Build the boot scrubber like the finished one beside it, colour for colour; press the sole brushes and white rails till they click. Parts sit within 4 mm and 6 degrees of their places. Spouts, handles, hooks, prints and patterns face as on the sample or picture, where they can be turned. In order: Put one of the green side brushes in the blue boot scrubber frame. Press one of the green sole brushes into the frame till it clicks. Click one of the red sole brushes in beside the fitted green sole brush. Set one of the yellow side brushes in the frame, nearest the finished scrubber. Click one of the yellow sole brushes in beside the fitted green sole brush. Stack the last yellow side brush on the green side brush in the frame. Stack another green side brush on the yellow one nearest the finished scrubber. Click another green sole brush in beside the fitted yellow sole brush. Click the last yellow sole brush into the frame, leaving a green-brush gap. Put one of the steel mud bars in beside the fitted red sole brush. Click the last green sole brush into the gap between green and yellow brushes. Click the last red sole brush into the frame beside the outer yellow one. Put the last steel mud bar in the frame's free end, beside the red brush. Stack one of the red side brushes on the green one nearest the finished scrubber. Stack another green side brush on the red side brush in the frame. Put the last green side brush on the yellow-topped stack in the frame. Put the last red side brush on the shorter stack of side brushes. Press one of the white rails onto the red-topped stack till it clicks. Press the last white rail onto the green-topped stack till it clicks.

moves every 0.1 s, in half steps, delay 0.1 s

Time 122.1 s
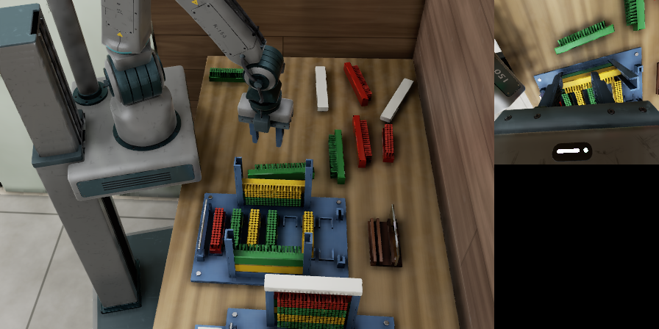C549 R505737480502600508595500469044e451611478

R548524602493530503500
R537524608493534503500
R527524610493538503500
R514524609493540505500
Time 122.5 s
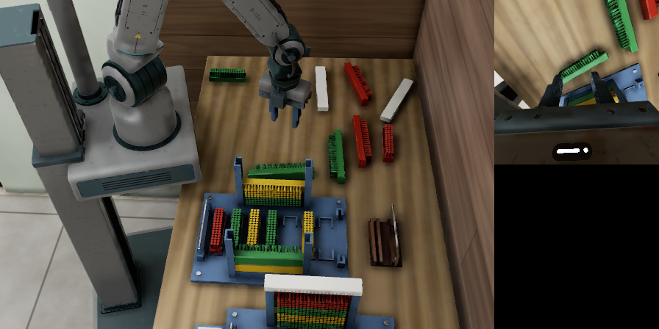C549 R514741501501600502586500449044e465614484

R500524606493540505500
R489524601493540505500
R481524596494540507500e536514550
R475522592496540506500
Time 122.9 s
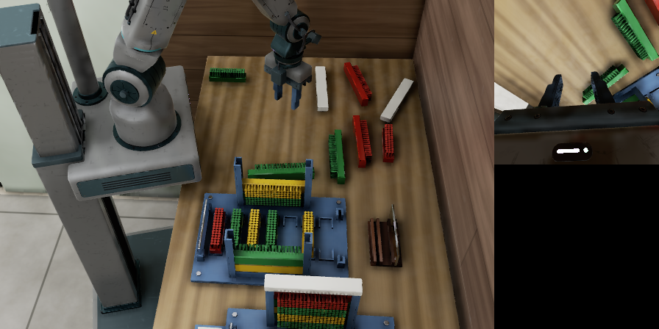C549 R514746522497600497568500427044e474618496

R468524591496540506500
R461524589496542506500
R455524587498542505500
R451522582498540505500
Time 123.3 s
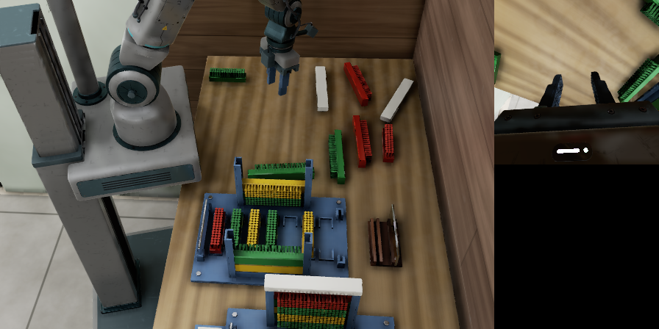C549 R508750541492600496544500410044e479621508

R446522580499540507500
R442524580499540507500
R439524579500540506500
R436522576500540504500
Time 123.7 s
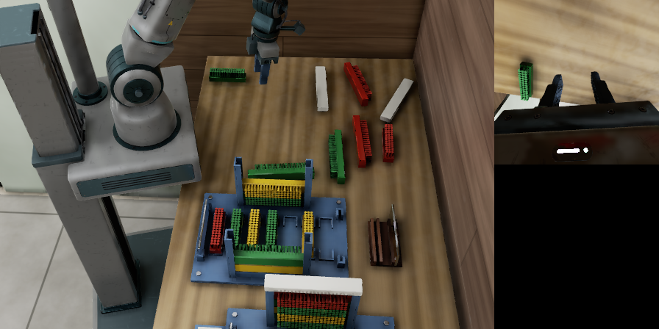C549 R496755558486599497517500401044e480624520

R433524575500540504500
R432524573500540506500
R433522568502538506500
R442522558502532504500
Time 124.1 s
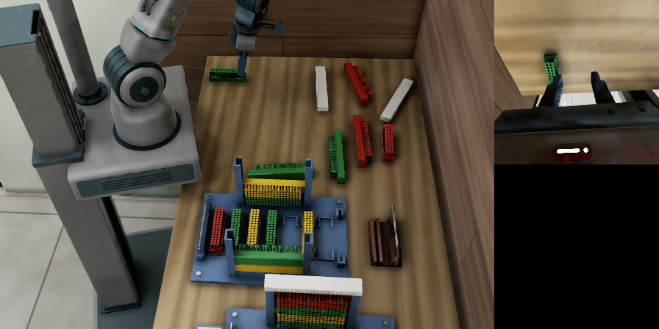C549 R485759571483599501492500400044e478626529

R450522546502526504500
R466524533502518504500
R480524519501512502500
R490518508
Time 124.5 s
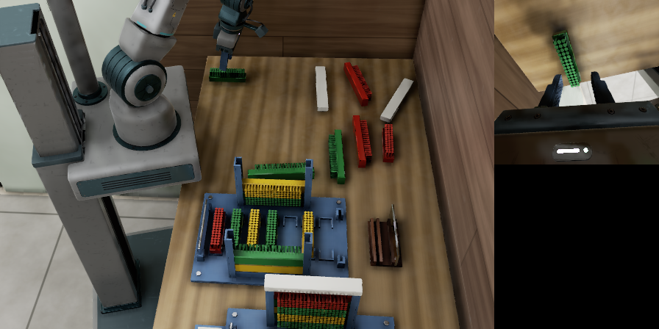C549 R474763582481598506472500404044e476630539

hold
hold
hold
hold
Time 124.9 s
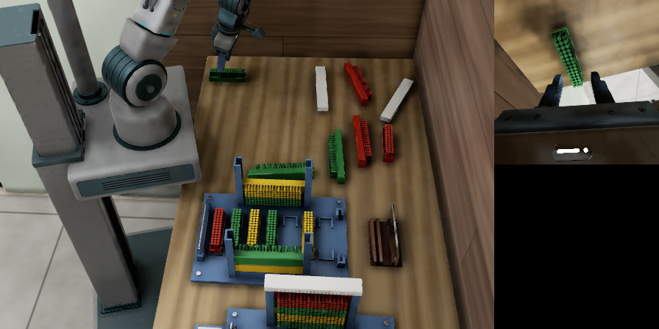C549 R473765582481598506471500404044e476630540

R502504506500492500500
R506506509500482500500e512508497
R508508510500476500500e514510498
R507514508500476500500
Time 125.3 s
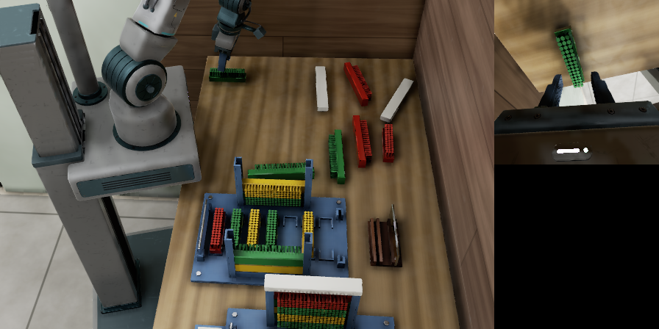C549 R474765584481598504478500402044e478632540

R504536505500482500500
R502560504500490500500
R503560501500496500500
R502544499
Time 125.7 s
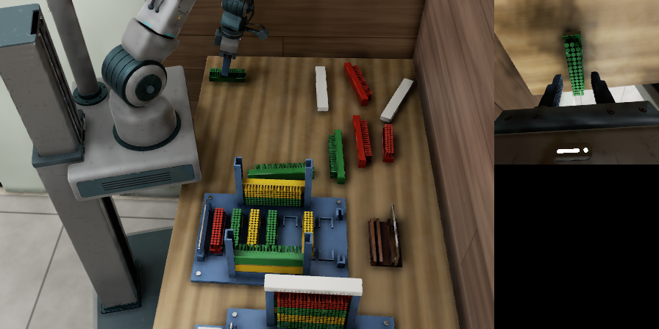C549 R475774585480598502489500401044e482639546

R499524498
R500512500
hold
R500502500
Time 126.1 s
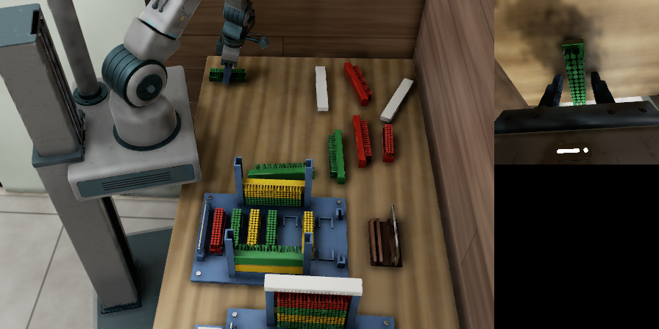C549 R475778585480598502490500401044e483642548

R499502498500500500460
R500502500500500500460
R500502500500500500462
hold
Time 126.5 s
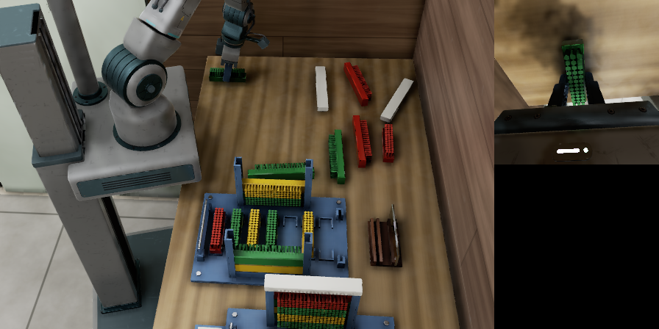C549 R475778585480598502490500401025e483642548

hold
hold
R504484494500502500500
R510466483500504500500
R523456461500512500500
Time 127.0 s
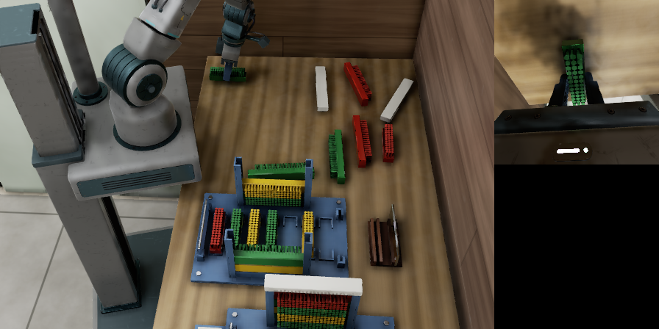C549 R475776584480598502489500401024e483641547

R537458437500520500500
R548462420500526500500
R550464411500530500500
R550466406500530500500
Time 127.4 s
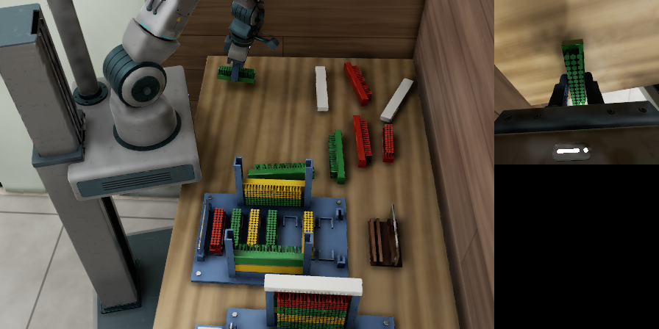C549 R484766568481598506471500404024e483630530

R549466407500530500500
R546468406500530500500
R545468404500532500500
R542466401500532500500e473470418
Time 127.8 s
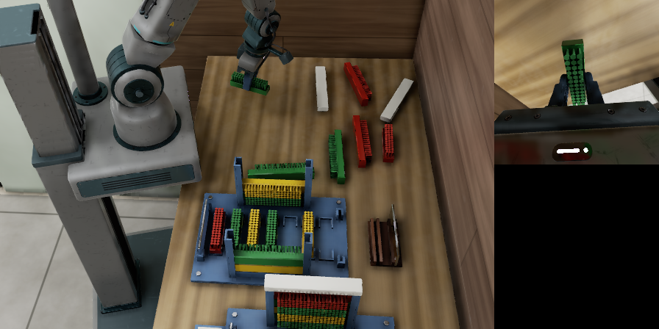C549 R493760551483598510454501411024e482625517

R539466400498530501500e468470422
R537466401498530501500e461472431
R536468401500530500500e457474442
R533468400500532500500
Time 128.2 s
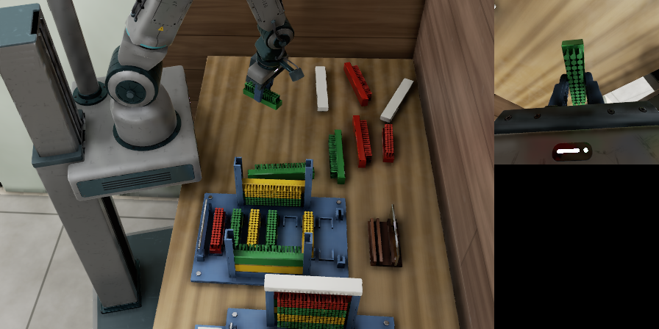C549 R501751528486598514433501426024e474618498

R530466399500532500500
R530466397500532500500
R527466396498530501500
R524468395498530501500
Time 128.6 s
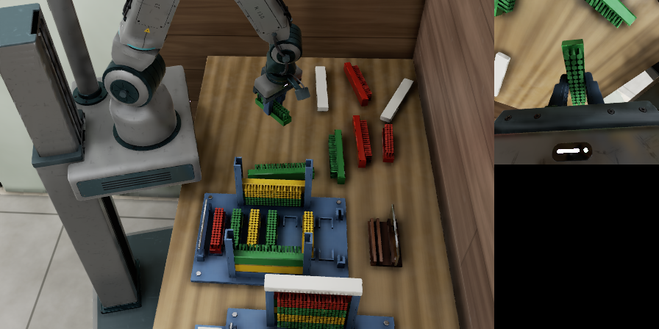C549 R507744507489598517418500443024e466614490

R523468396500532500500
R518468396500532500500
R515468394500530500500
R513474393498530501500
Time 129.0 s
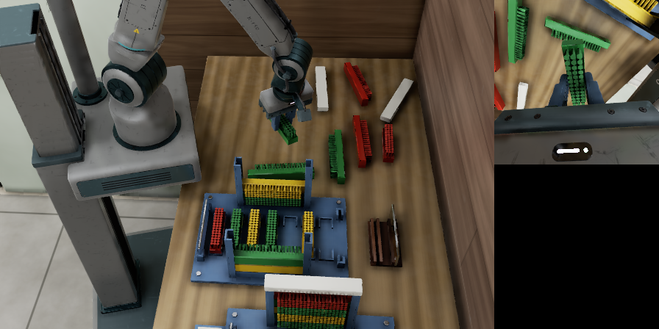C549 R510737488492598519408501460024e461613486

R511484390498532501500
R511498388498532501500
R507512389500532500500
R505534396500530500500e521522446
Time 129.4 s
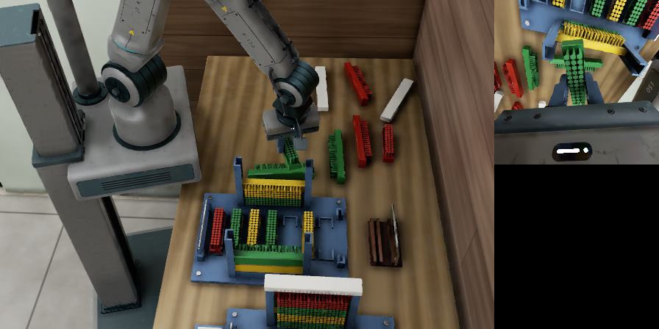C549 R513735463497598520401500484024e461614478

R501554402500528500500
R499568408498526501500
R498574416497524499500
R498584436497518499500
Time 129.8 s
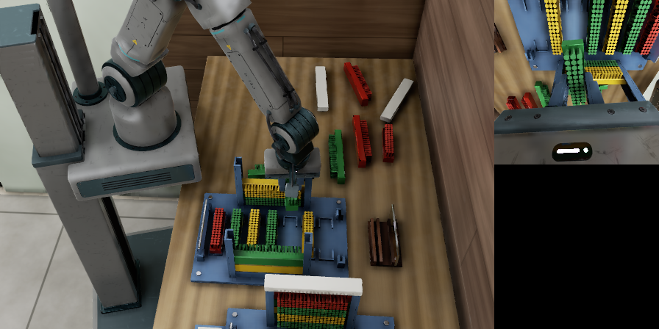C549 R512747444500598520400500503024e469622464

R498592458499512498500
R501588480
R500576496
R500556500
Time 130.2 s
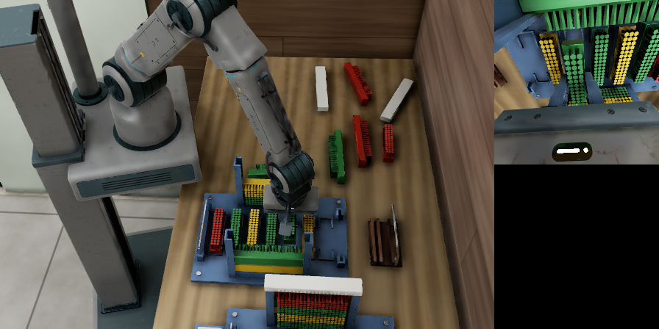C549 R512765438502598520400500508024e477632454

R498540501
R500522500
hold
hold
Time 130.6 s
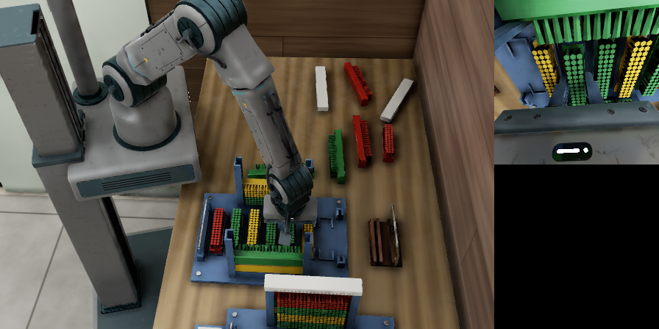C549 R512770438502598520400501508024e479635451

hold
R498514501
R499528503
R499530503
R500522500
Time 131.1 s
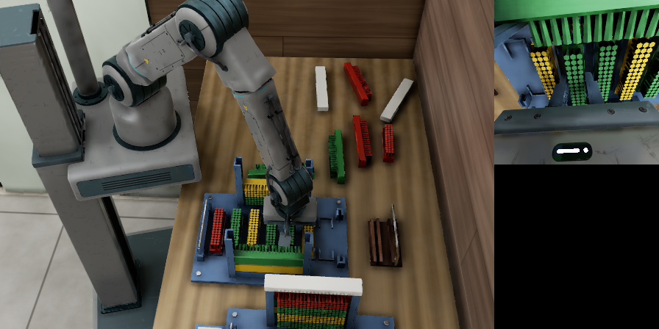C549 R512772438502598520400500508024e480637450

R500516500
R501516502
R501522502
R499530503500500500500
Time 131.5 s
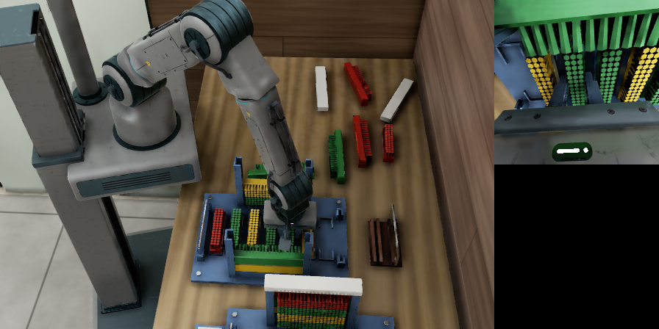C549 R512775438502598520400500508024e482639449

R499532503
R499530503
hold
hold
R499516503
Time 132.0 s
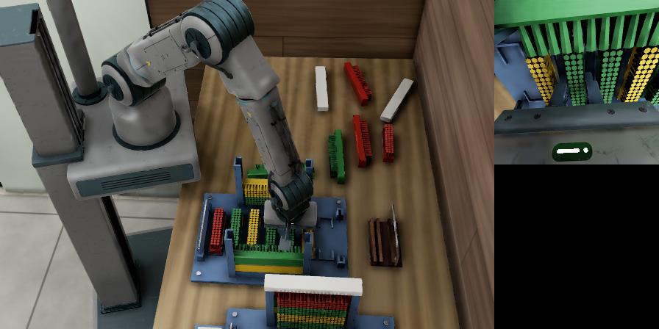C549 R512775438501598520400500508024e483640449

R500506500500500500510
R500504500500500500506
R500502500
hold
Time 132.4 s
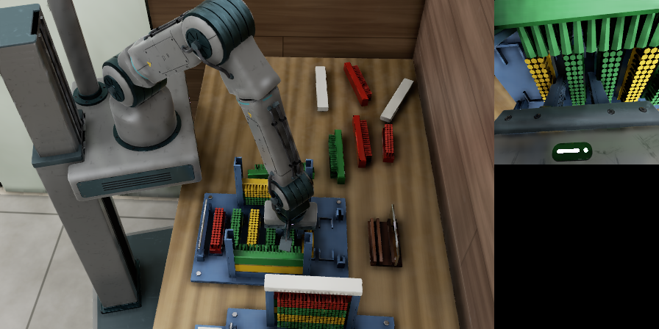C549 R512776438501598520400499508030e482639449

hold
hold
R500480500
R500458500
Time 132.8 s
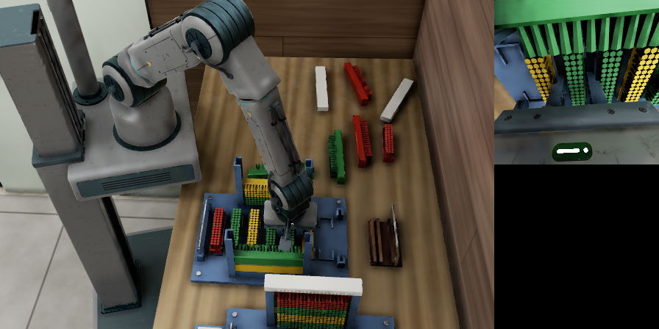C549 R512774438501598520400500508030e482638450

R505430502e463450532
R514418507e463446543
R544428519497502499500
R576448534496502500514
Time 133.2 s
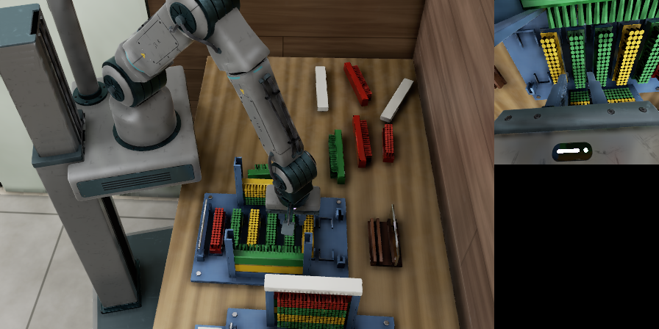C549 R516759440502598519400501509030e476629458

R598468544494502502500
R601478552494500502500
R597494558494500500500
R596504562494502500500
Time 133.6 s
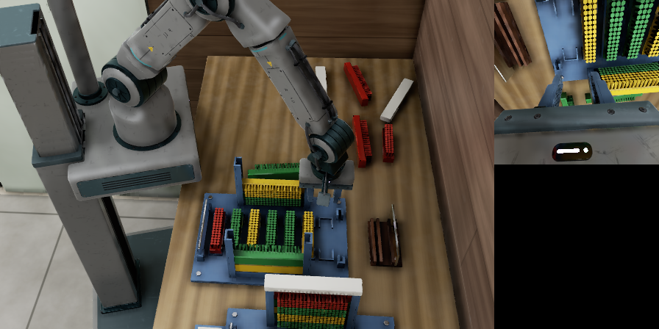C549 R536753450501599515400500509044e485630468

R592514568494502500500
R588516572494502500500
R581516577493502499500
R579516582493502499500
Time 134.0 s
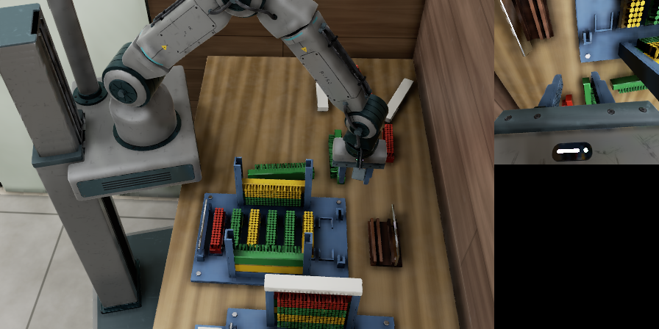C549 R554756464501599510401500511044e496636479

R574518587494502500500
R567518591494502500500e536530557
R562516596494502500500
R557516598494500500500
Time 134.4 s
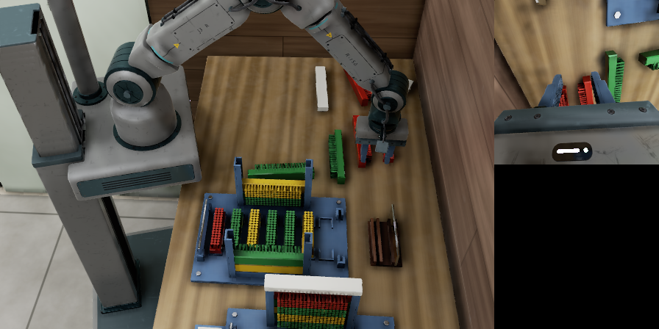C549 R569759483500600506401500513044e504643491

R551516598494500500500
R543516595493502499500
R534516583
R526520569496500500500
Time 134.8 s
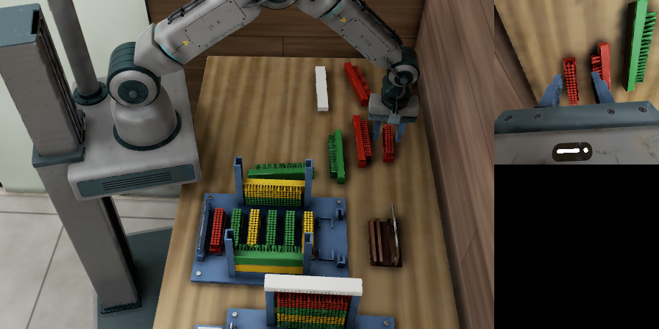C549 R578762502500600501401500513044e509650505

R516522545
R509522529
R503514514
hold
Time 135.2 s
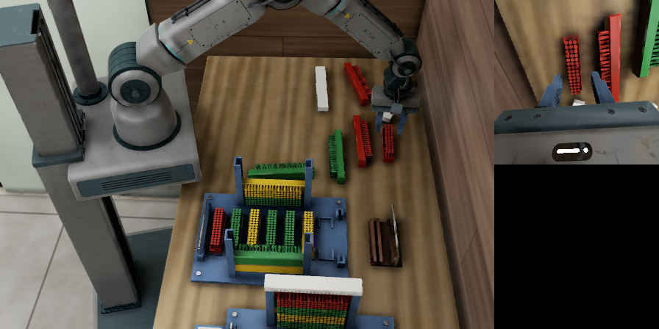C549 R581765509500600500401500513044e511654509

R500502500
hold
R500504500
R503512497
R504524494
